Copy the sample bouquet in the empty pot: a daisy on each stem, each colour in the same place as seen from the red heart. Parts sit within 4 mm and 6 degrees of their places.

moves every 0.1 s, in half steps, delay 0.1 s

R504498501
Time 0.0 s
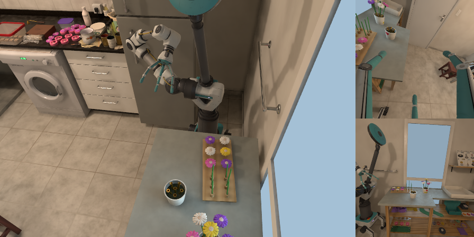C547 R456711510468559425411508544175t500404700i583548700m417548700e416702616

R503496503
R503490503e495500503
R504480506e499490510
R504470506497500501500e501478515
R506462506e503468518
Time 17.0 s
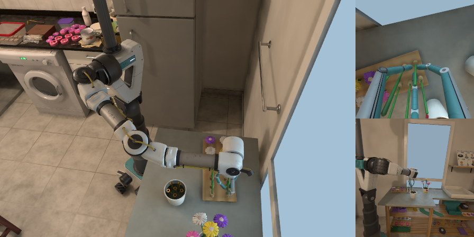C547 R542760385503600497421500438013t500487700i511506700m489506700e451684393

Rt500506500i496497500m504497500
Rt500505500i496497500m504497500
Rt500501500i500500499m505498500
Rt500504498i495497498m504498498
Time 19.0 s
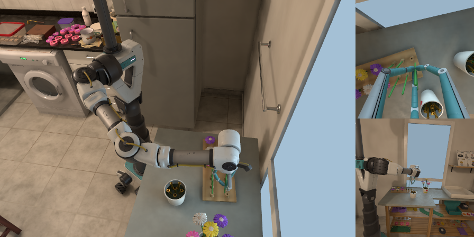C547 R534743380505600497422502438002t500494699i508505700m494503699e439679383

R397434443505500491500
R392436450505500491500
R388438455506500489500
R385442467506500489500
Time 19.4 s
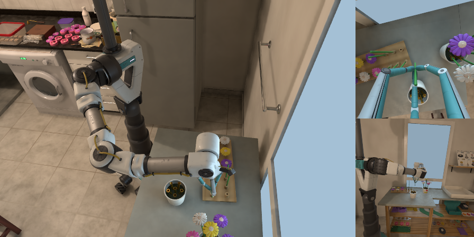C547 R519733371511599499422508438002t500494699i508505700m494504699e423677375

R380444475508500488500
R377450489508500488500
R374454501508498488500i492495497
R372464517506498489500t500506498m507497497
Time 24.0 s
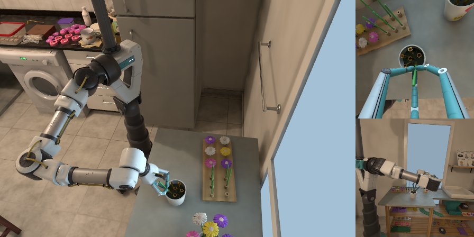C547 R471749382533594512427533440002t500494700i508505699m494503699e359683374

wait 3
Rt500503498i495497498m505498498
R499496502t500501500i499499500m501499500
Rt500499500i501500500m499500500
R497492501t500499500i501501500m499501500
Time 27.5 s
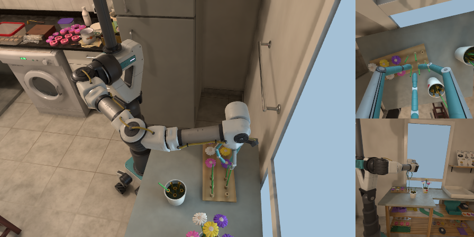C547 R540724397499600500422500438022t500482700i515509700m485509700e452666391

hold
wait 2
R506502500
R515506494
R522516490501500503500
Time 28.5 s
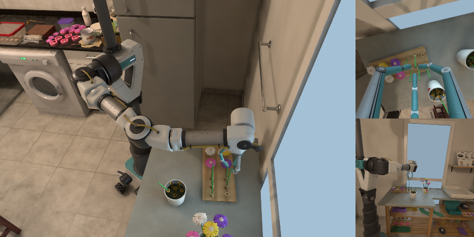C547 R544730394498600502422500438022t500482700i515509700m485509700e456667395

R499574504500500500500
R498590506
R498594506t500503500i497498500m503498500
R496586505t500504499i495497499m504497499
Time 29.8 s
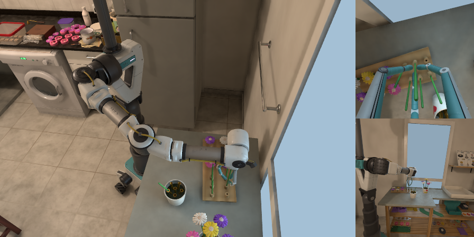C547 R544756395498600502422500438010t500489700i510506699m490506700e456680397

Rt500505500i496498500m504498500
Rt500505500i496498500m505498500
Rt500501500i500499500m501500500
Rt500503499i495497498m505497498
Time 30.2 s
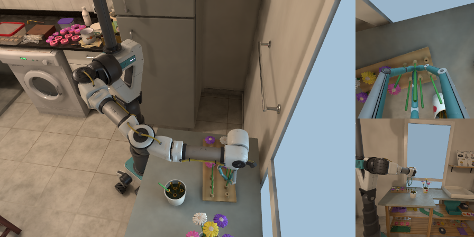C547 R544756395498600502422500438003t500493700i508505700m493504700e456680397

Rt500503498
Rt500505498i494497498m506496498
hold
Rt500504499
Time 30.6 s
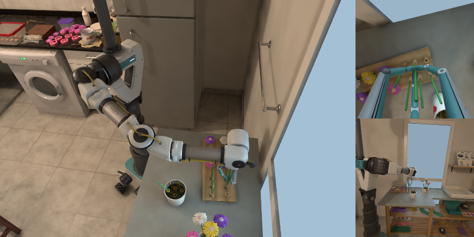C547 R544756395498600502422500438002t500494699i507504700m493504700e456680397

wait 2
R499484502t500507497i491495496m509495496
R499468502i490495496m509494496
R499434502m510494496
R497408501
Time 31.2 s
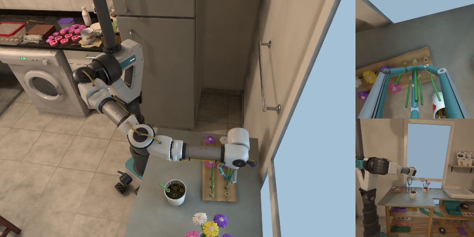C547 R544753395498600502422500438001t500494699i507504699m493504700e456679396

R488382498
R472374497
R447378493
R423390490498500499500
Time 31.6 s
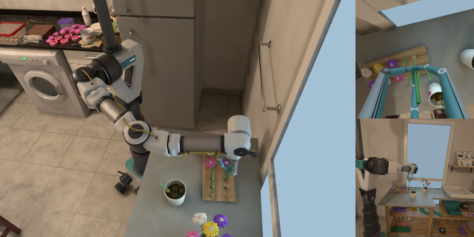C547 R540731394499600502422500438001t500494699i507504699m493504700e452668391

R399414486
R383438485
R372466486500500500500e388490432
R366486484
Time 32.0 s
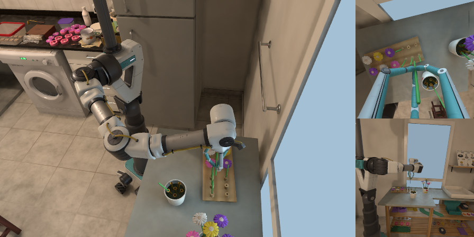C547 R522719390500600501422500438001t500494699i507504699m493504700e435665379

R364504485
R366516486500500500500
R372532487
R382540489
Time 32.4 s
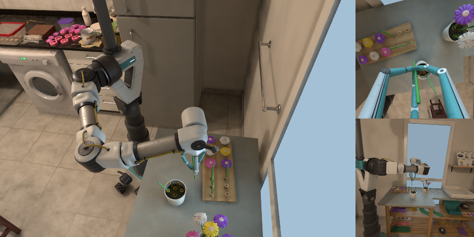C547 R498722387501600500422501438001t500494699i507504699m493504700e413667370

R400546490
R422544493
R451538496
R473528500499500502500
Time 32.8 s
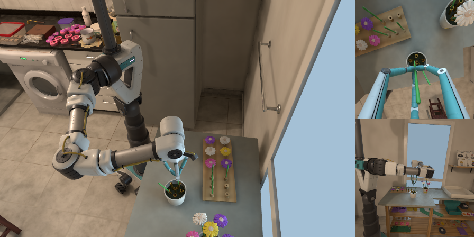C547 R483730385501600500422501438001t500494699i507504699m493504700e397671367

R489516503
hold
hold
hold
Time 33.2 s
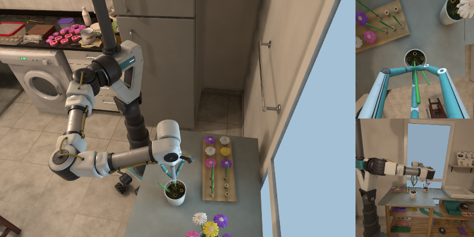C547 R482732385500600500422500438001t500494699i507504699m493504700e396672367

Rt500506499i489495496
hold
hold
hold
Ri490495496m511495495
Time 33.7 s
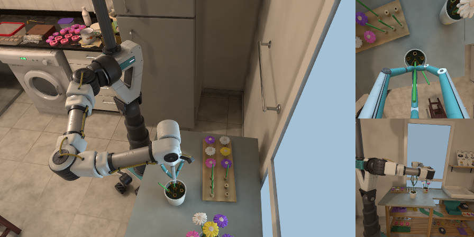C547 R482732385500600500422500438001t500494700i506504699m493504700e396672367

R503500503496500505500
R505504504495500509500
R505510504495500509500
R503512505
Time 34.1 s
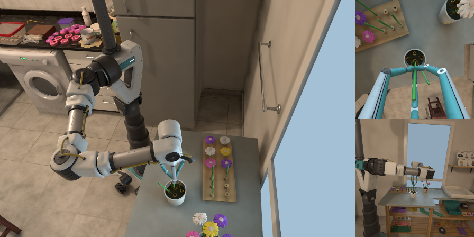C547 R482732385498600499422497438001t500494700i507504699m494504699e398672368

R499512504
R497512503
R499512504
R499512504
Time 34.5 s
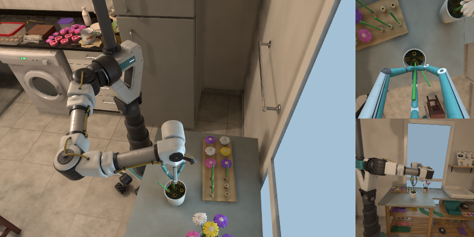C547 R482735385496600498422495438001t500494700i507504699m494504699e399673368

R499498502
R499496502
hold
hold
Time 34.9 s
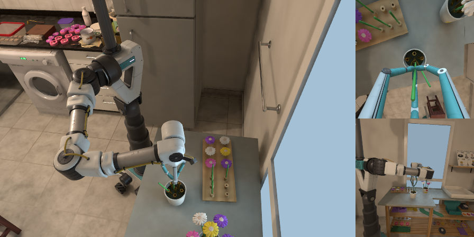C547 R482735385496600498422495438001t500494700i507504699m494504699e399673368

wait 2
R499494502t500507497i490496496m510495496
R499488502
R499482504
R499480504
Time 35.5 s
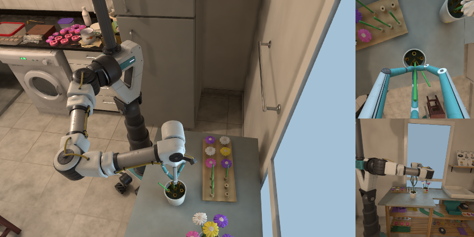C547 R482734385496600498422495438001t500494699i507504699m494504699e399672368

R501480504
R501484503
hold
R499494504
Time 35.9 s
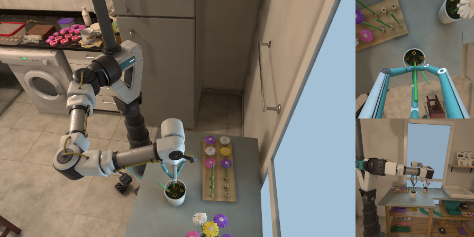C547 R482732385496600498422495438001t500494699i507504699m494504699e400671368

R499496504
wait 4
R499498504501500498500
R497500503502500494500
R497502503501500490500
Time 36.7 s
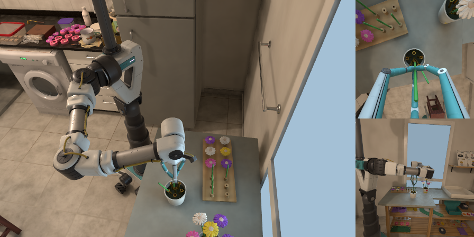C547 R482731385496600498422495438001t500494699i507504699m494504699e400671368

R497504503501500490500
R499506504
R499510502501500496500
R501512503
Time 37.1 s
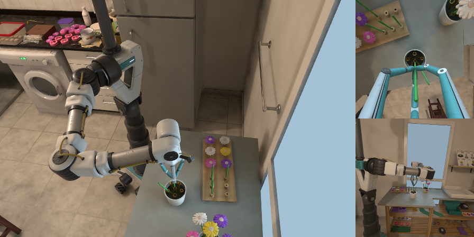C547 R482733385501600499422500438001t500494699i507504699m494504699e395672367

R499512504
R499510504i489495496m509495497
R501510504
R501512504
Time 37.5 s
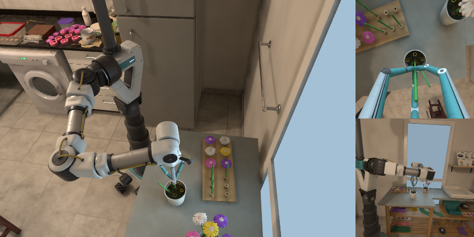C547 R482735385502600499422501438001t500494699i507504699m493504699e395674367

R501512504
R499512504
R499512502
R499512502
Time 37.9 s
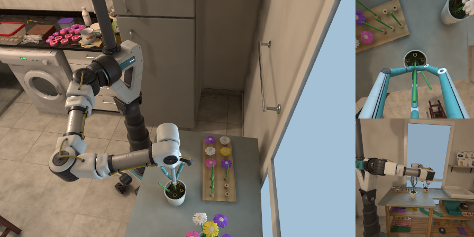C547 R482737385502600499422501438001t500494699i506505699m493504700e395675368

R499512502
R501512503
R501512504
R501512504
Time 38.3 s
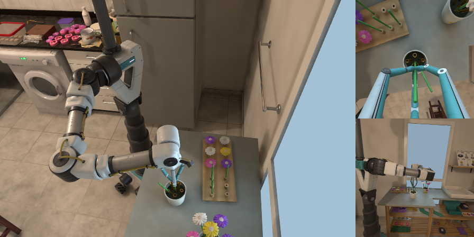C547 R482740385502600499422501438001t500494699i506505699m493504700e395676368

R499512504
R499512504
R499512504
R499512504
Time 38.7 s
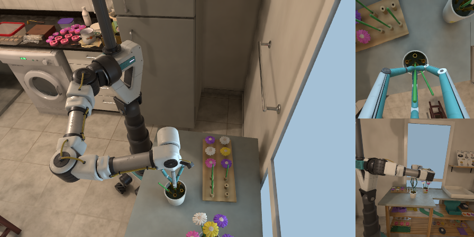C547 R482742385502600499422501438001t500494699i506505699m493504700e394677368

R501512503
R501510503
hold
R499496502
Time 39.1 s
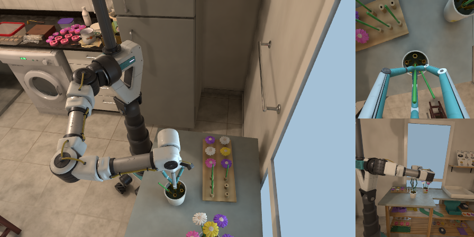C547 R482744385502600499422501438001t500495699i506505699m493504699e394677368

R499496502
hold
hold
Rm511496496
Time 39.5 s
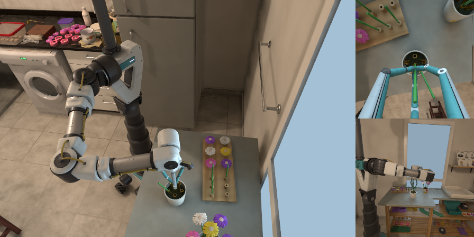C547 R482744385502600499422501438001t500495699i506505699m493504700e394677368

hold
Rt500504499i493496498m507497498
Rt500501500i498499500m501499500
R499496504t500499500i501500500m499500500
Rt500499500i501501500m499500500
R501490503t500498499i501501499m498501499
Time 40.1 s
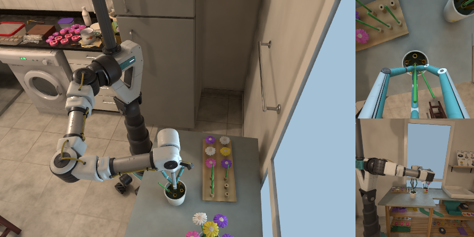C547 R482744385502600499422501438004t500493700i508505700m492505700e394677368

R501480503t500497500i502501500m498501500
R501464504t500493500i506503500m495503500
R498438506t500491500i506503500m494503500
R496412505
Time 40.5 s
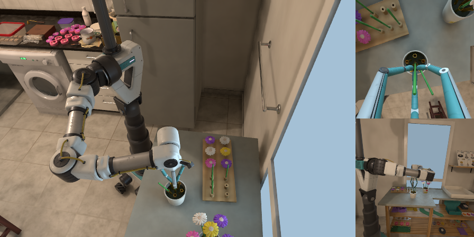C547 R482739385502600499422501438017t500486699i513508700m487507700e394675368

R499388504t500497500
R501384504i501500500
R506392506
R517412506500502500500e525448500
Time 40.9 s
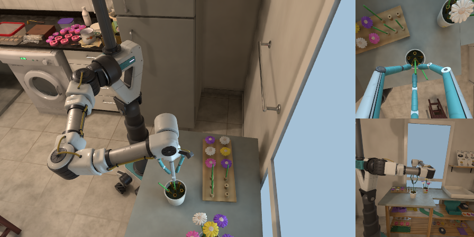C547 R482722385502600499422501438022t500483699i515509699m485508699e396670367

R542440507e539452502
R567470507498504499500e563464508
R594504510498504499500
R611528509498506499500
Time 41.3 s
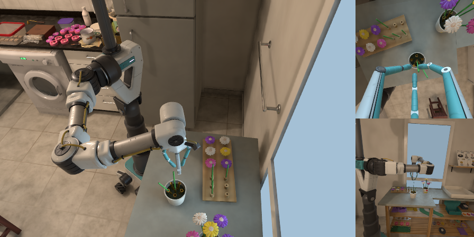C547 R490713386502600499421501439022t500483699i515509699m485508699e403662368

R615548510498508499500
R611558509497508497500
R600566510497508497500
R590568508497506497500
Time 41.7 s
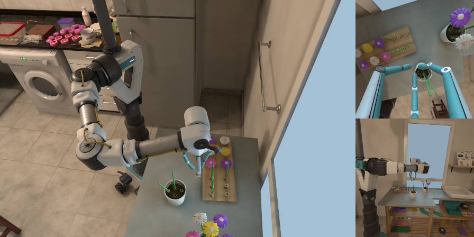C547 R509722387502600498418500442022t500483699i515509699m485508699e420663372

R572564507497504497500
R551556504
R530542504497502497500
R516528503
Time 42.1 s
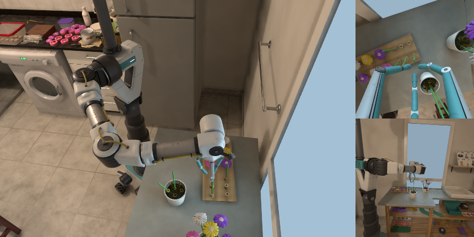C547 R521733387502600497417500444022t500483699i515509699m485508699e431668377

hold
hold
hold
hold
hold
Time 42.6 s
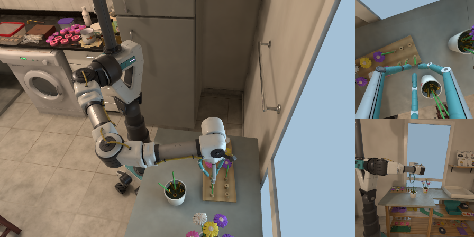C547 R523736387503600496417501445022t500483699i515509699m485508699e432670378

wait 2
R501506503
R504514499502500501500
R507526498
R508534496
R504542499
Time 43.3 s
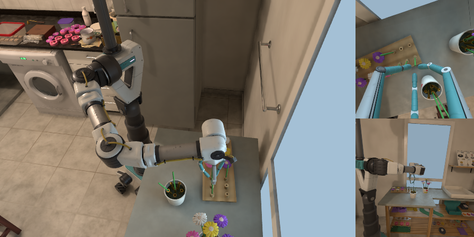C547 R524739387503600497417501445022t500483699i515509699m485508699e433671378

R502550501
R502562501
R502572501t500502500i498499500m503499500
R502572501i497498499m503498499
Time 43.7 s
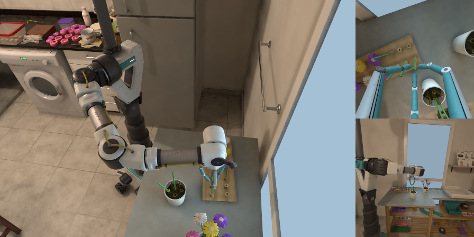C547 R524746386503600497417501445022t500483699i515509699m485508699e433675379

R502562501t500503499i495497498m505498498
R501544503t500501500i499500500m501500500
R499528502t500502500i498499500m503498500
R499514504t500500501i501500501m499500501
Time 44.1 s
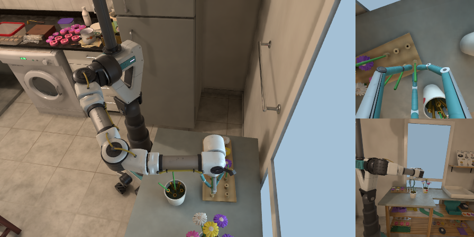C547 R525758386503600497417501445014t500485699i511507698m489507698e434680380

Rt500502499i497498499m502498499
Rt500500501i501500501m498501501
Rt500502500i499500501m501500501
Rt500504501i498499501m503499501
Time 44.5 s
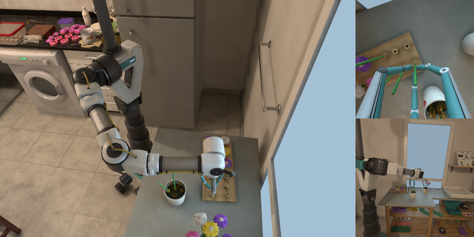C547 R524760386503600497417501445013t500486700i511506699m489506699e434681380

Rt500505500i496498500m504498500
Rt500505500i496497500m505497500
Rt500506500i496497500m504497500
Rt500501500i499500500m501499500
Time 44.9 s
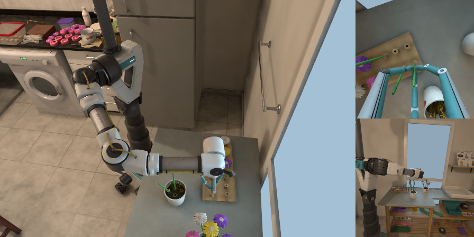C547 R524760386503600497417501445004t500492700i508504700m493504700e434681380

Rt500504498i495497497m505497497
hold
Ri495497498
Rt500503499
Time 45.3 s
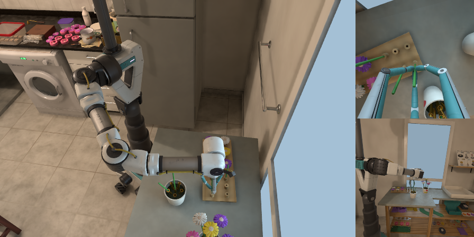C547 R524760386503600497417501445002t500493699i507504699m493504699e434681380

Rm504498499
hold
hold
R501486503t500506498i492496497m508495497
R499470504i491495496m509495496
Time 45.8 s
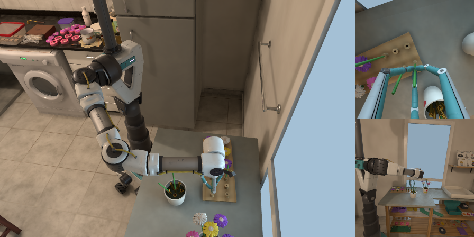C547 R524760386503600497417501445003t500493699i507504699m493504700e434681380

R498446506
R491426510498500499500
R474416523497500497500
R453414539493500496500
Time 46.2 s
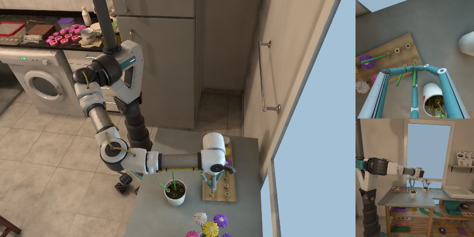C547 R524753386503600497417501445002t500493699i507504699m494504699e433678379

R429426557490500492500
R412436564486500491500
R395452563484500491500
R387460556484500491500
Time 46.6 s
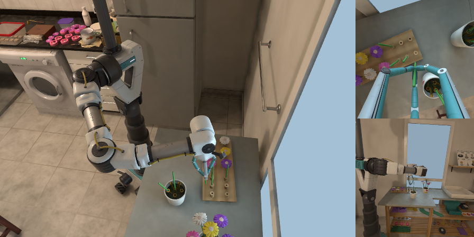C547 R514740393508599491417502445002t500493699i507504699m494504699e423672374

R379472542484500491500
R375480529484500491500
R375490514485500493500
R382496501487500494500
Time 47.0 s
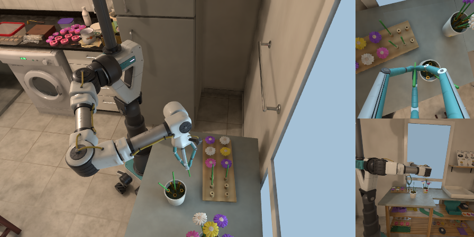C547 R491734400516597480417502445002t500493699i507504699m494504699e403669368

R399506492491500495500
R422514487493500496500
R451518490
R475518492
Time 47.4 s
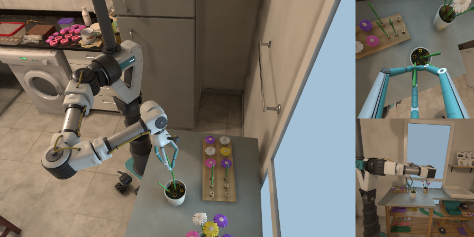C547 R476735398519595475417502445002t500493699i507504699m494504699e390669367

R490512497499502502500
hold
hold
hold
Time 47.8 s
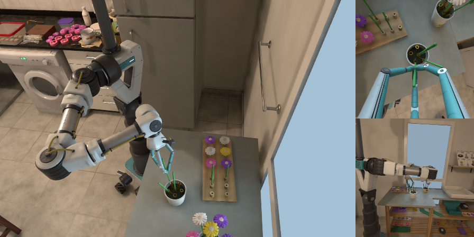C547 R473738397519595474416502445002t500493699i507504699m494504699e386670367

hold
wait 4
R502500501503498499500
R504504499
R503508497503498499500
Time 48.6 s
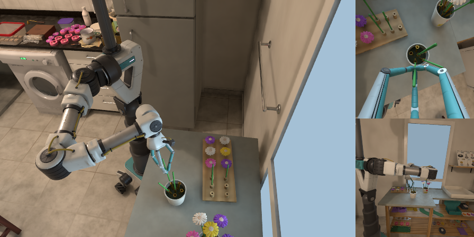C547 R473738397519595475417502445002t500493699i507504699m494504699e386670367

R503510499503500499500
R503510499
R503510499
R503512499
